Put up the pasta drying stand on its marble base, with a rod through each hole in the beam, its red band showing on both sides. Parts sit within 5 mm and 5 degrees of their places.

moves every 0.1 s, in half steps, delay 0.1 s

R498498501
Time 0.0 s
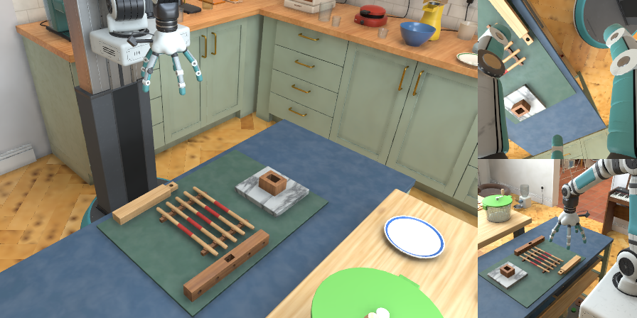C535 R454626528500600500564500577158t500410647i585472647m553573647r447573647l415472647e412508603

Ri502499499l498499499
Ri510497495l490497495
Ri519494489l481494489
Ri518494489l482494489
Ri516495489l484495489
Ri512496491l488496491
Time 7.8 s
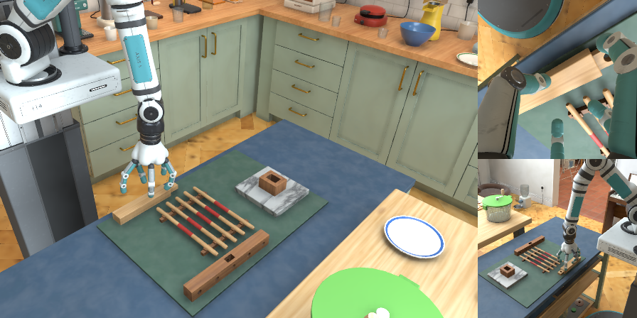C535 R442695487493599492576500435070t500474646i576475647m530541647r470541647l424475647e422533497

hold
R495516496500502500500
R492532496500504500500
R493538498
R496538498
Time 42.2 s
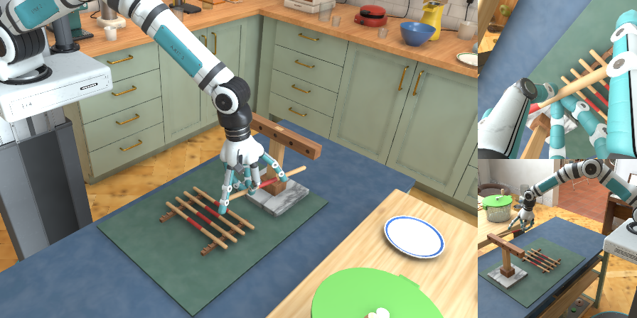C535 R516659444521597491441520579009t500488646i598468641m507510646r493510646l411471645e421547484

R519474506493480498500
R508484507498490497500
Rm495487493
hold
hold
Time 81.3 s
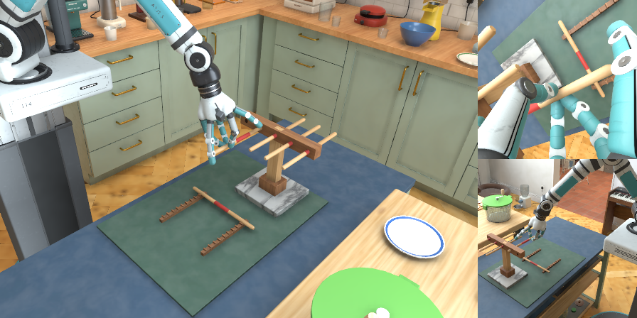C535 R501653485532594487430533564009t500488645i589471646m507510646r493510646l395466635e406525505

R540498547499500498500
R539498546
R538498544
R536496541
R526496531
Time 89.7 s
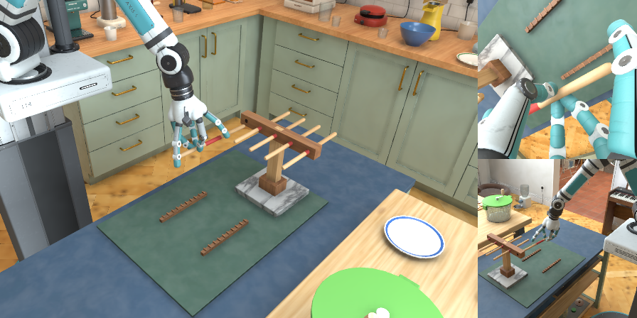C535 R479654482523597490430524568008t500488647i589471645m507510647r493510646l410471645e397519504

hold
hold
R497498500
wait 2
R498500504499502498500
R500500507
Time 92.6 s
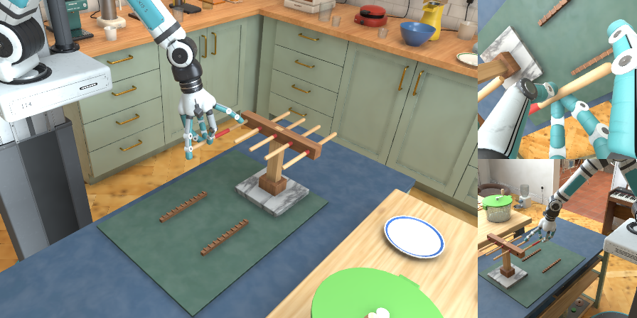C535 R485653489525596488430526566009t500488646i589471645m507510647r493510646l390464630e399520507

R535498544496500495500
R539498546
R540498547
R540498547
R539496546
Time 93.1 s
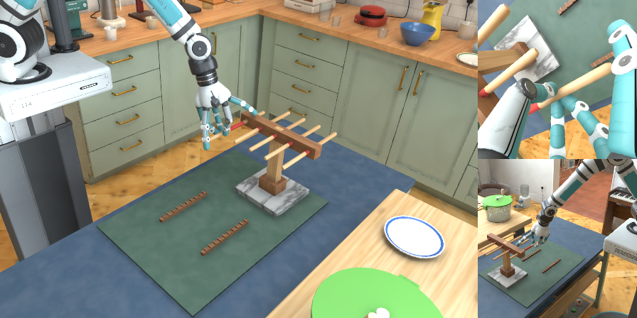C535 R496653502528595486431531565009t500488646i589471645m507510647r493510646l390464630e404523513

R536496541
R526498531
R514498519
R504498509
R500496503
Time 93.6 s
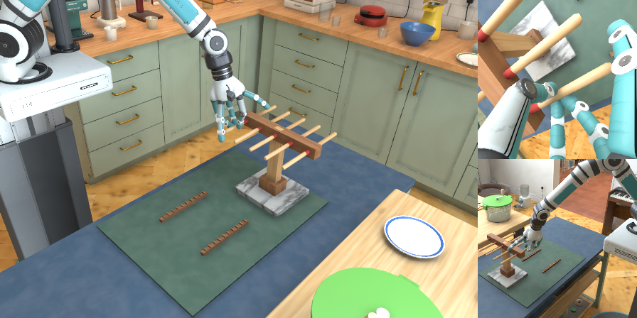C535 R505653511528595486431531565009t500488646i589471645m507510647r493510646l390464630e410527517

hold
hold
Rt500512493m496492496r504491495
Rt500504498m499497499r501497499
Rt500499500m500500499r500501500
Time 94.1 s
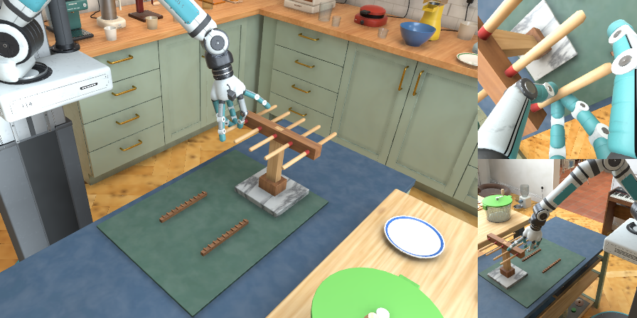C535 R506653512528595486431531565009t500488647i589471645m507510647r493510647l390464630e410527517

Rm500500499
Rt500500499m501501499r499500499
Rt500500499m501501500r499501500
Rt500498500m502502500r498502500
Rt500493500i508498496m505506500r495506500
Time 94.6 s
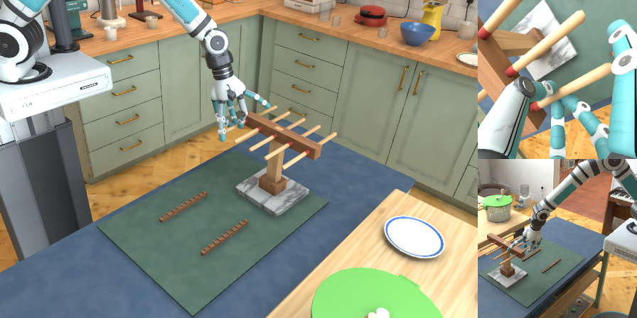C535 R506653512529595486431531565013t500485647i589471645m508512647r492512647l390464630e410527517

Rt500493500i513496492m504505500
Rt500496500i516495490r497504500l500500501
Ri513496491r499501500
Ri510497492l500500501
Ri507498494l498499499
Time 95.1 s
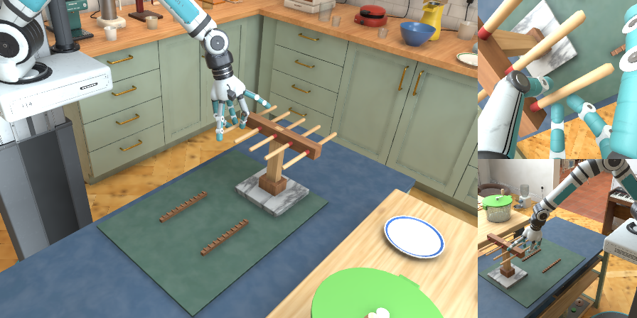C535 R506653512529595486431531565026t500479647i603466637m512517647r488517647l389464630e410527517

Ri505498496
R496496501
R491482502
R487464502
R478438501
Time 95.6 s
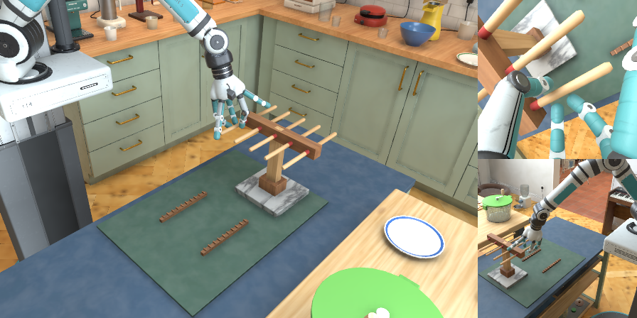C535 R505651512529595486431531565027t500479647i613463629m512517647r488517647l388463630e409526517

R468420497
R462412483
R460414470
R466426471
R470442477
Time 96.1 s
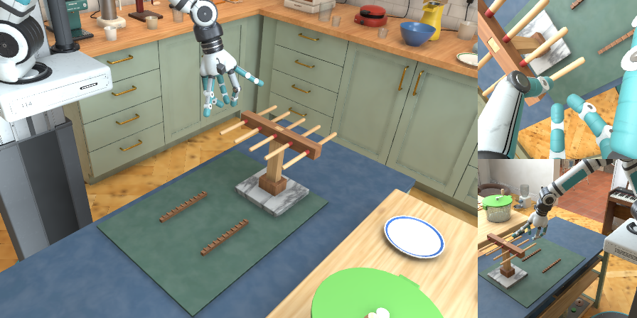C535 R498633510529595486431531565027t500479647i612463630m512517647r488517647l388463630e393516515

R481460484
R487474490
R492486496
hold
R497498500
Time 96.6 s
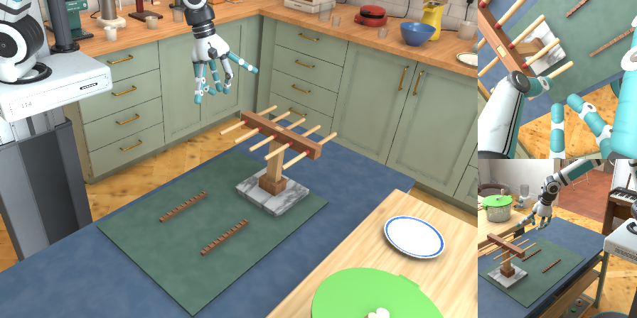C535 R493621505529595486431531565027t500479647i612463630m512517647r488517647l388463630e385513514

hold
hold
hold
hold
hold
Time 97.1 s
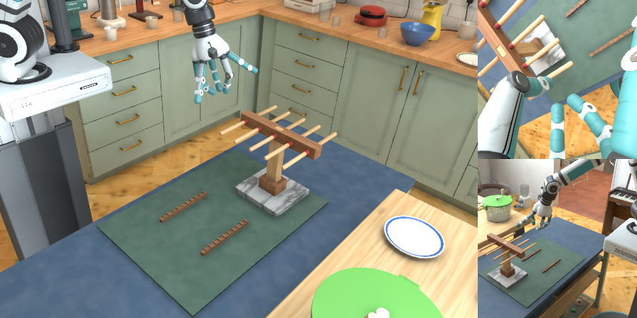C535 R493621505529595486431531565027t500479647i612463630m512517647r488517647l388463630e385513514

hold
hold
hold
hold
hold
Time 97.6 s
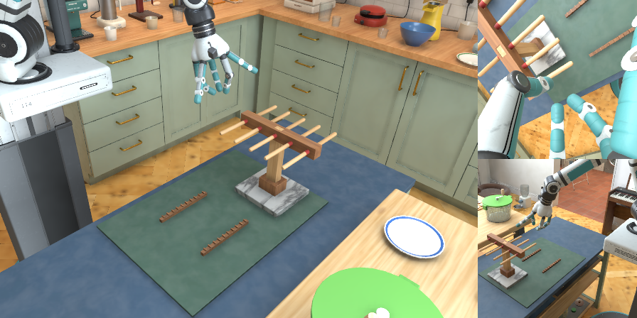C535 R493621505529595486431531565027t500479647i612463630m512517647r488517647l388463630e385513514

done
